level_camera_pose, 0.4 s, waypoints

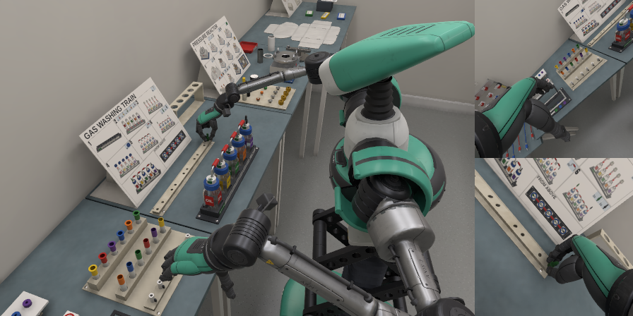R -135 876 1259, -1 100 0, -100 -1 3, 6, tips 15 35 124, 24 55 126, 6 56 125, -10 40 62, -21 39 56. L -74 610 415, 1 100 0, 86 -1 -50, 96, tips 15 12 123, 21 -106 124, 4 -106 125, -13 -107 122, -28 -104 102. Base. Camera 908, -1 62 79, 100 2 0
R466719565499600500400499503006t500500500i500500500m500500500r500500500l500500500 L482652354501600500586499450096t500500500i500500500m500500500r500500500l500500500 B500500500

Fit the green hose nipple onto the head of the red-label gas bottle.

R466715565499600500400499503000t500504499i499497499m500499499r499501498l500501499
